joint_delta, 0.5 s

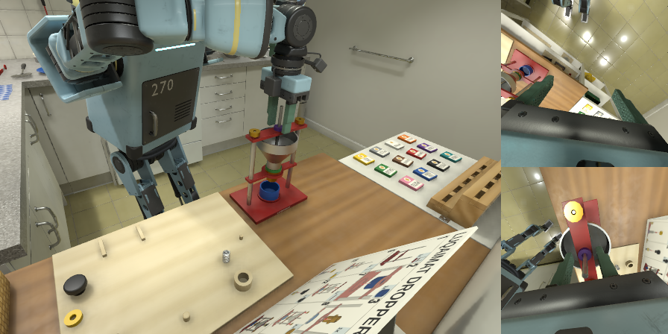R joints 126 20 -105 77 -67 88 -12, 529 -104 237, 0 0 -100, 91 -41 0, 42. L joints 121 40 -71 105 113 -115 73, 390 190 349, 0 0 -100, 0 100 0, 110. Torso joints 493. Base. Camera 730 -638 488, -37 74 -56, 87 49 6

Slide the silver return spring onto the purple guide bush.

R544483531431529576466500 L500499500499500500500500 B500500500
